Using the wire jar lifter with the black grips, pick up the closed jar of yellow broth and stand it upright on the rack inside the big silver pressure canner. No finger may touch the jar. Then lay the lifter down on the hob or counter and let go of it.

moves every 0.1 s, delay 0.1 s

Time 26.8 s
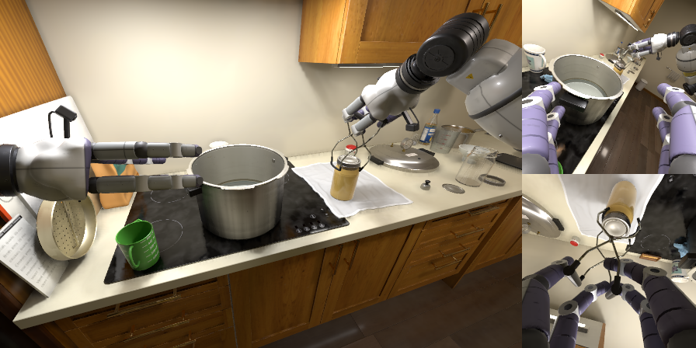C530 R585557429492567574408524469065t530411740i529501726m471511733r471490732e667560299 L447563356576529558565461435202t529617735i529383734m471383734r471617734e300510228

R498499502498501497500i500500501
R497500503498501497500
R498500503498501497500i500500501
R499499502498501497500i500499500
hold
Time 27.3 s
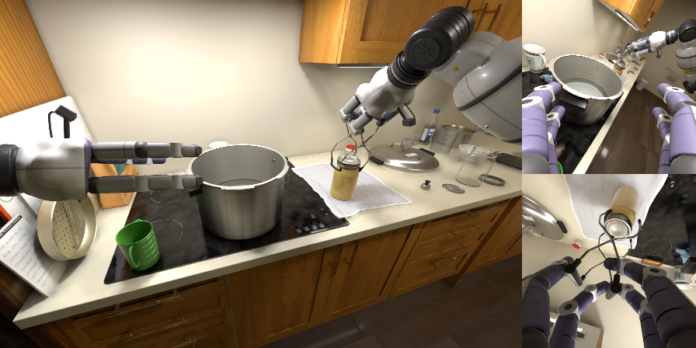C530 R585557431498571571409528469065t530411740i529502728m471511733r471490732e662556302 L447563356576529558565461435202t529617735i529383734m471383734r471617734e300510228

R499499500i500498499
Ri500498498
Ri500498497
hold
Rt500528501i500501499
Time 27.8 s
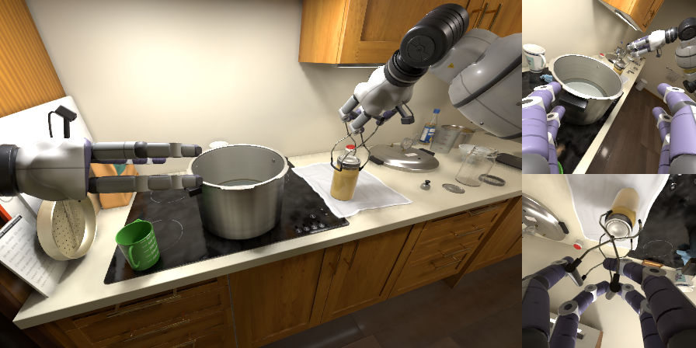C530 R584557431499571571409529469063t530411740i529500726m471511733r471490732e661555302 L447563356576529558565461435202t529617735i529383734m471383734r471617734e300510228

Ri500502502
Rt500528500i500503503
Rt500527497i500502503
Rt500527496i500500501
Rt500527494i500498499r500505498
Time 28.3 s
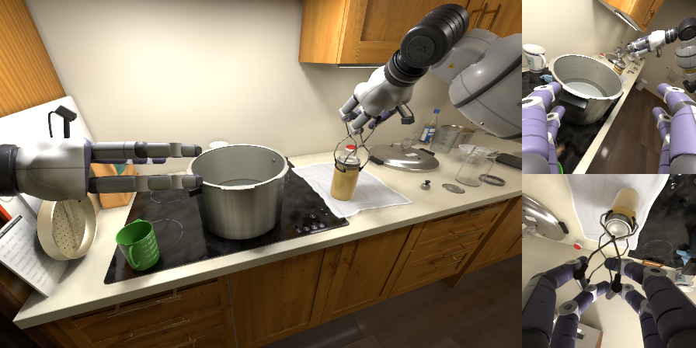C530 R584557431499571571409529469029t530449740i529503728m471511733r471490732e661555302 L447563356576529558565461435202t529617735i529383734m471383734r471617734e300510228

Rt499526493i500494497
Rt499526492i500489494
Rt499525492i500486494
R501501500499501499500t499524491i500486493
Rt499523492
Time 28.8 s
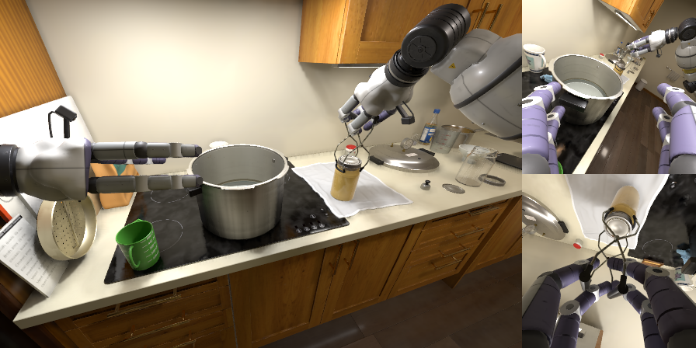C530 R584556431498570571409529469014t530469735i529509729m471516734r471495730e661556302 L447563356576529558565461435202t529617735i529383734m471383734r471617734e300511228

hold
hold
hold
R500499500
R500497499
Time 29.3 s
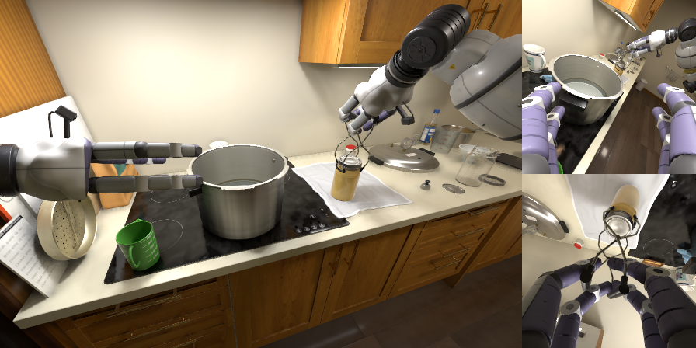C530 R584556431499570571409529470011t530473733i529510729m471517734r471496730e662556302 L447563356576529558565461435202t529617735i529383734m471383734r471617734e300511228

R500495499
R500492499
R500489499t500503502i500489496
R500487499t500503503i500488496
R499483499t500507502i500488495
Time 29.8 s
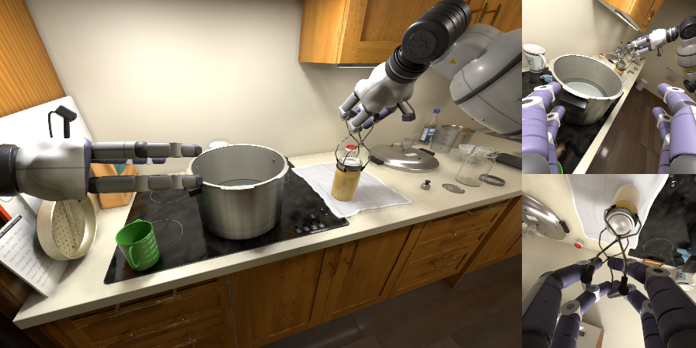C530 R584554431499571570409529470013t530470735i529509729m471516734r471496731e660554303 L447563356576529558565461435202t529617735i529383734m471383734r471617734e300510228

R499479498t499514498i500488494
R499481498t499520494i500487494
R499483497t498521492i500486493
R500488497
hold
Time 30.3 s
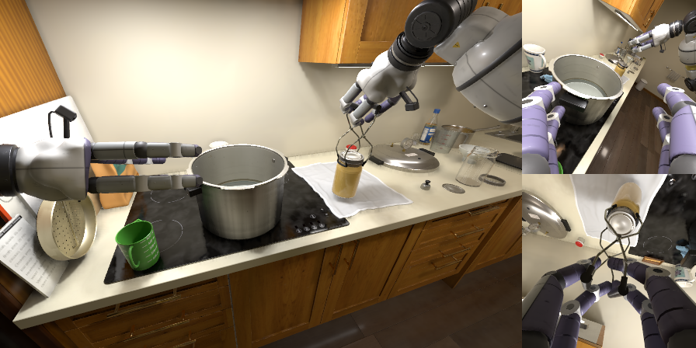C530 R584548431499571570409529469011t530472736i529509729m471517735r471496731e658550303 L447563356576529558565461435202t529617735i529383734m471383734r471617734e300510228

R500495498
Rt501500499i500490498
Rt501500498i500491498
Rt501503497i500491498
Rt500509495i500489496m500491496
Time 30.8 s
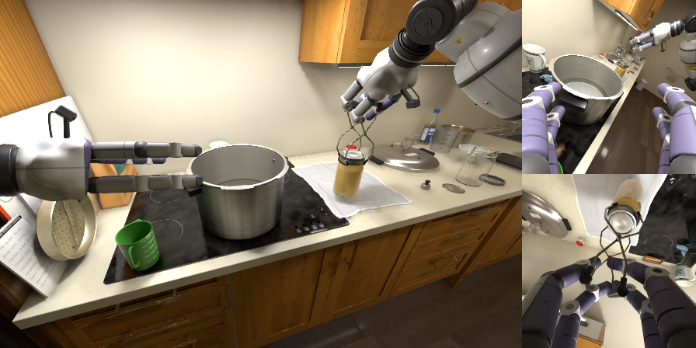C530 R584547431499571570409529470012t530470735i529508729m471515734r471494731e658550303 L447563356576529558565461435202t529617735i529383734m471383734r471617734e300510228

Rt499513495i500488495m500492497r500502498
R500495497t498516495i500487493
hold
hold
Rt500501503i500490497
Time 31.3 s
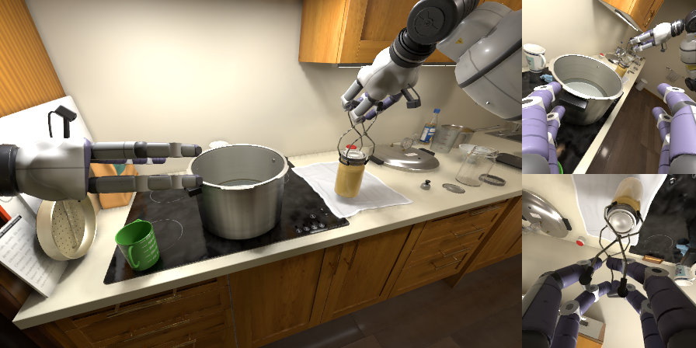C530 R584547431499571571409529470007t529474733i529507728m471515734r471495730e658550303 L447563356576529558565461435202t529617735i529383734m471383734r471617734e300510228

Rt500502503i500489496
Rt500505502
Rt500513498i500488494
R498494498t500518494i500487493
R497492497t499520492
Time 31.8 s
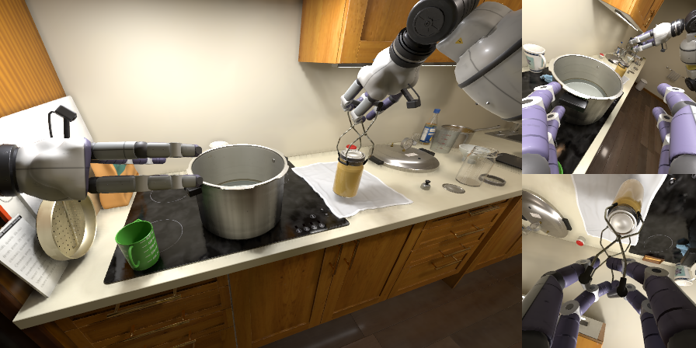C530 R584547431499571571409529470012t530469738i529507729m471516735r471495730e658550303 L447563356576529558565461435202t529617735i529383734m471383734r471617734e300510228

R494489496
R491486494
R487482493499501500500t499499499i500490497
R484479491499501501500i500490498
R480475490499501501500t499501498
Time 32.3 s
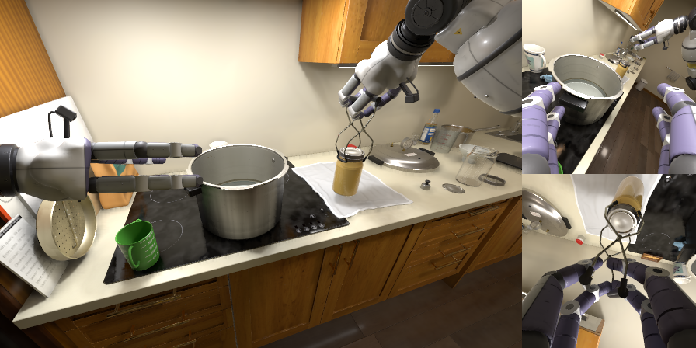C530 R580541429499571570409528470009t530472735i529506728m471515735r471494731e654545305 L447563356576529558565461435202t529617735i529383734m471383734r471617734e300510228

R478470488500501501500t499507496i500489496
R475467487500501501500t499512496i500487494m500493497
R473465487500502501500t499516496i500487493r501504498
R471463487499502501500
R471463486499502501500
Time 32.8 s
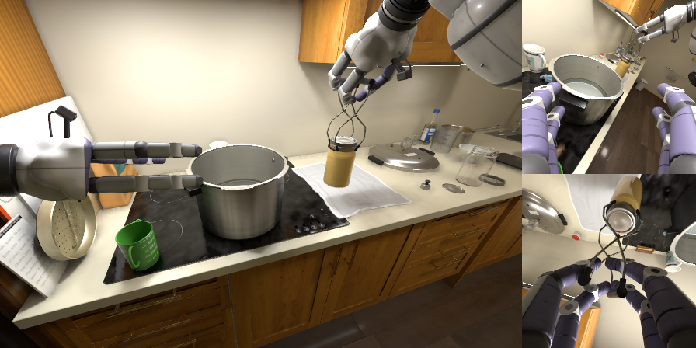C530 R568528424498571570407525472006t529473734i529505728m471515734r471494731e646537307 L447563356576529558565461435202t529617735i529383734m471383734r471617734e300510228

R471463486500501502500t501502501i500493497
R471463485501501502500t501503501i500489495
R471464486500501502500t501505500i500487493
R471465486500502501500t500510497
R470466486500501501500t499514495i500487493
